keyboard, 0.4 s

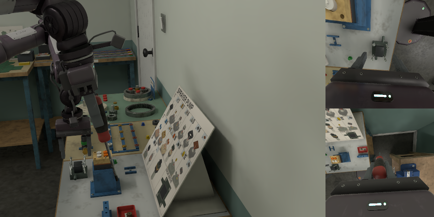R -146 280 752, 21 98 2, 17 -2 -98, 29. L -309 563 1173, 0 100 -1, -98 -1 -19, 76. Base. Camera 646, -1 33 94, 100 3 0

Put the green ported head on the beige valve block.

R> x29 L> d1 f14 s1
